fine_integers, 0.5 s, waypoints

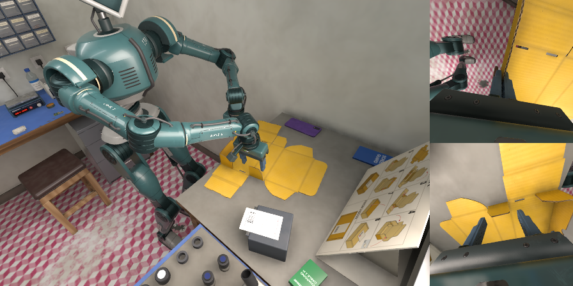R 554 -6 82, 2 18 -98, -99 13 0, 67. L 413 161 41, 1 -2 -100, 99 -11 1, 3. Base. Camera 792 -579 729, -43 63 -65, 87 47 -12
55401,-633,8184,-19871,22542,1815,6674,41290,16111,4102,23199,20850,-186,262,0,0,0

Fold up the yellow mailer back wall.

55480,-1603,3770,-19813,22479,1883,7940,41238,16127,3673,23349,20857,-140,244,-25,-7,-1
